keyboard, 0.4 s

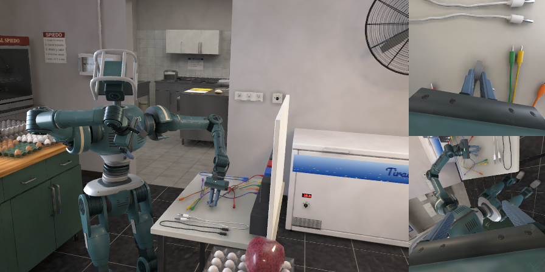R -256 359 1317, 18 62 76, -18 78 -60, 110. L 59 743 1621, -17 94 -29, -88 -2 47, 15. Base. Camera 771, 1 24 97, 100 -2 0

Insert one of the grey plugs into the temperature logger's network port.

L> a21 r89 s50 k2 q4 j1 x14
